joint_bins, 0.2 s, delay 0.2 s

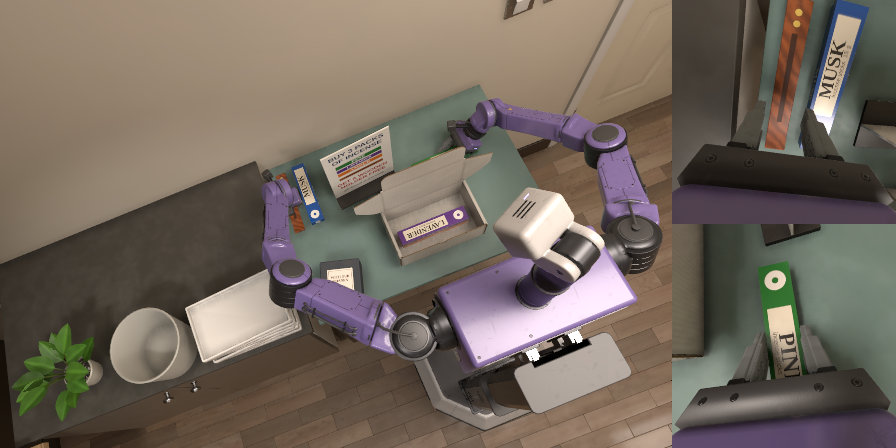R joints 70 31 83 62 109 59 -95, 586 -95 22, 0 63 -77, 100 -1 0, 43. L joints 98 49 48 66 95 55 -5, 621 424 63, 23 -1 -97, -2 -100 0, 48. Torso joints 820. Base. Camera -43 282 1488, 36 2 -93, -36 -92 -16

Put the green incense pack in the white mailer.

140 138 127 146 124 131 141 112 129 128 128 129 128 128 129 131 128 128 128 128
